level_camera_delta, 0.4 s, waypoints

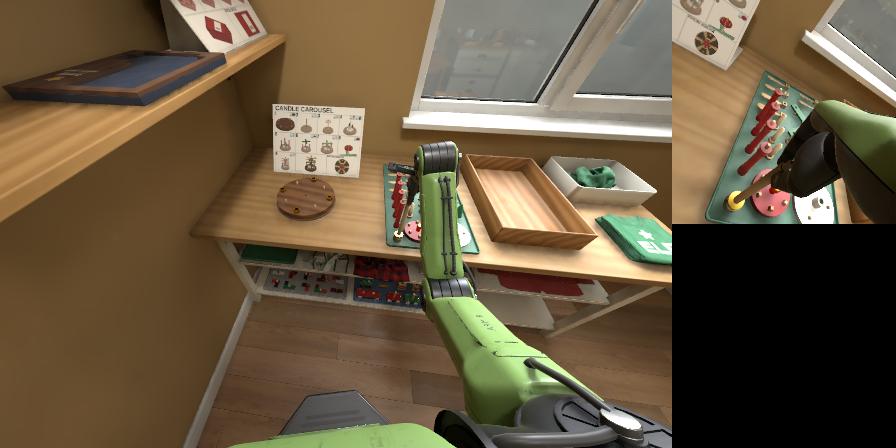R 223 443 514, 0 100 0, 31 0 95, 0, tips 15 36 125, 16 59 126, 6 44 69, -10 40 61. Base. Camera 642, 0 73 68, 100 0 0

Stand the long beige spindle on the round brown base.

R500492500500500501501t500509498i501491498m500500496r500501497 B500500500
